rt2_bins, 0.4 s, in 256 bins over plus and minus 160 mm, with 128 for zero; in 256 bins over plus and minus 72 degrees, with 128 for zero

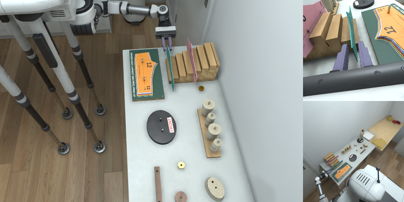R 638 24 57, 1 -96 -28, -100 -1 0, 22. Base. Camera 463 -881 1010, 5 52 -85, 100 -9 1

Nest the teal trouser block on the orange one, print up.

0 128 127 128 128 128 128 255 128 128 128
